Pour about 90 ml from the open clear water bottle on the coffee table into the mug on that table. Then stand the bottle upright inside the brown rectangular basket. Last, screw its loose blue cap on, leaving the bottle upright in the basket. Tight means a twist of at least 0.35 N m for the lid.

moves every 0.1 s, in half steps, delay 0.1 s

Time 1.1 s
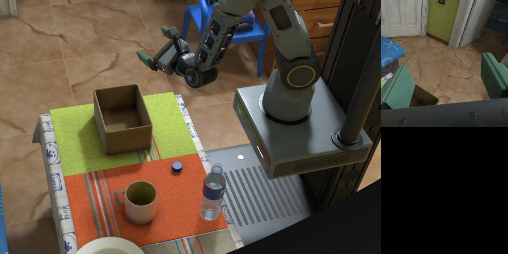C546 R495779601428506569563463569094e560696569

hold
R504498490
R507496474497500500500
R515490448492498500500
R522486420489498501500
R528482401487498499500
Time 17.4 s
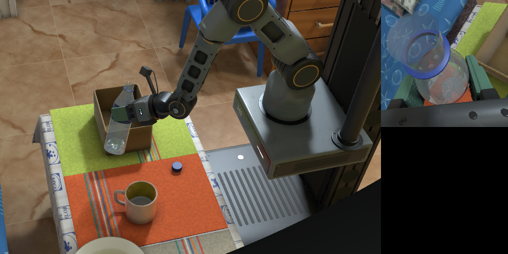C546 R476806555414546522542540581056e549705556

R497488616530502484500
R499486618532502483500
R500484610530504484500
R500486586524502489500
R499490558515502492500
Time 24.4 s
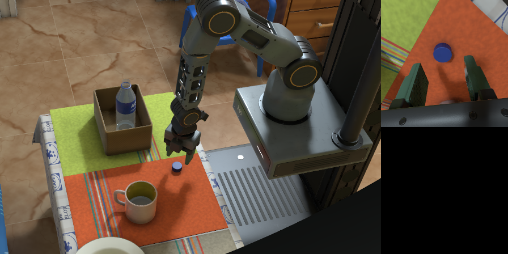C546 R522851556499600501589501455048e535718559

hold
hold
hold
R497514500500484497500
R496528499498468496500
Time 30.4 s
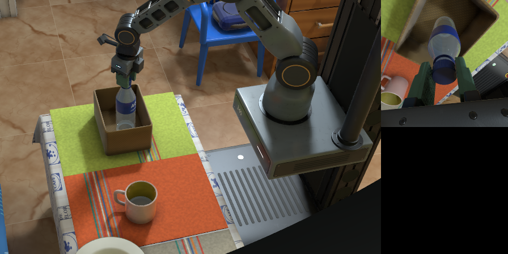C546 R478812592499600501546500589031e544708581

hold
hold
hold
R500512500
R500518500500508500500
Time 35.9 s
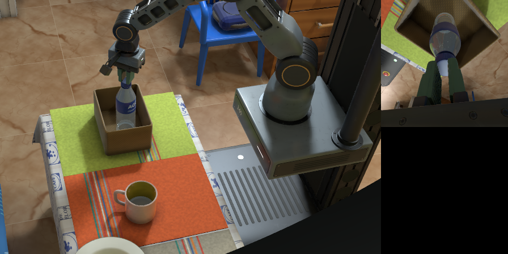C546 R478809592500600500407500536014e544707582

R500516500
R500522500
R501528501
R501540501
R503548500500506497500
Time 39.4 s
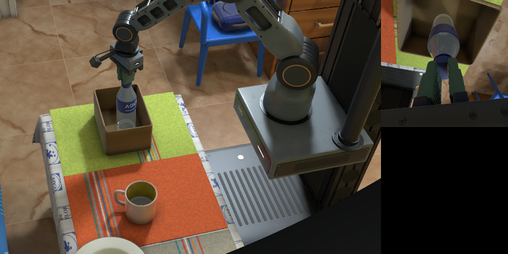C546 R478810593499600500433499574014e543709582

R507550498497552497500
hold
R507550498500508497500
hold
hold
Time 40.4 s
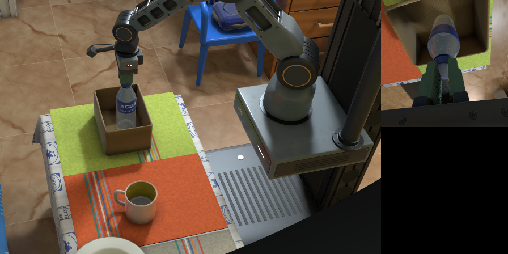C546 R478810593499600500479499598014e543709582

R508554497498532496500
R507554498498522496500
hold
hold
R507542498
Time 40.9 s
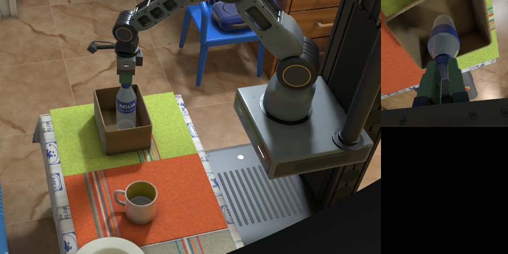C546 R478810593499600501494499600014e543709582

R506528497498504496540
R501500499499504499540
R501472499499504501540
R518450498502504513540
R539446492504502522540
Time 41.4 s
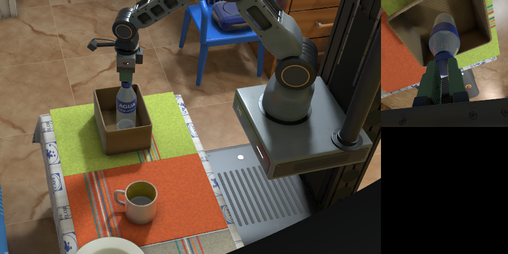C546 R478808593500600500495500600014e544708582

R559456489506500529540
R570464485507500534540
R576466485507500536540
R570470485506500535540
R552478490506500527536
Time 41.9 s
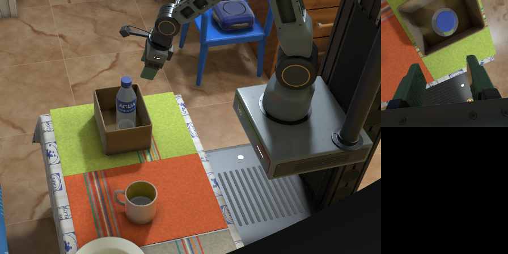C546 R495796590469595506497493600063e569692577

R535486494504500517500
R517494496
hold
R500502500500500500500
hold
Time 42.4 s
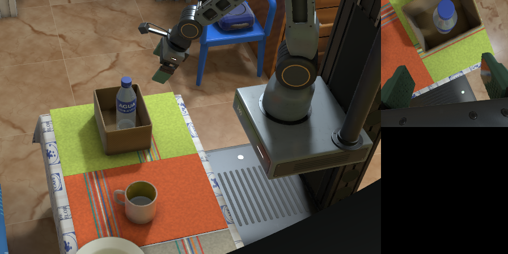C546 R502793589459591508498491600094e582688575

hold
hold
hold
hold
hold
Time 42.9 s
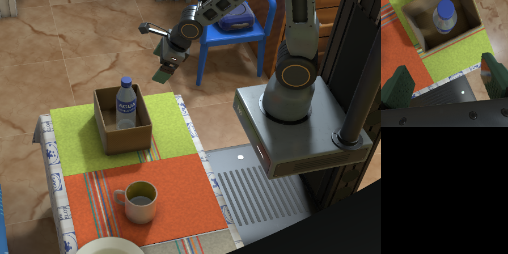C546 R502793589459591508498491600094e582688575

hold
hold
hold
hold
hold
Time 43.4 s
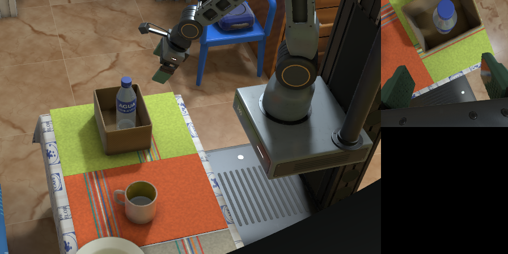C546 R502793589459591508498491600094e582688575

hold
hold
hold
hold
hold
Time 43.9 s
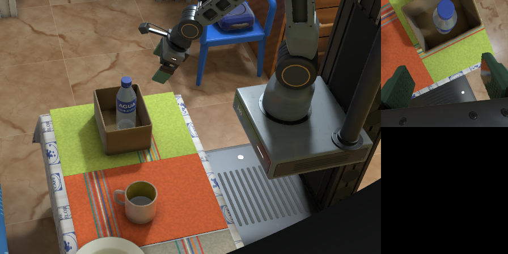C546 R502793589459591508498491600094e582688575

done
